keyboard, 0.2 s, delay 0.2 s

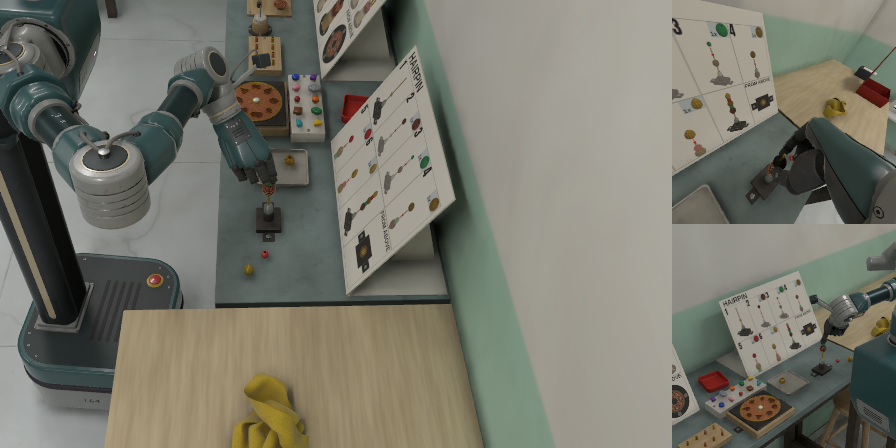R -51 930 939, 28 95 16, 48 1 -88, 7, tips 15 31 124, 15 62 125, 6 44 72, -10 40 64, -21 39 58. Base. Camera 1069, 6 75 66, 100 -8 0

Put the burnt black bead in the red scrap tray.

> r9 w1 x7 middle 0 0 -1 ring 0 0 -1 little 0 0 -1
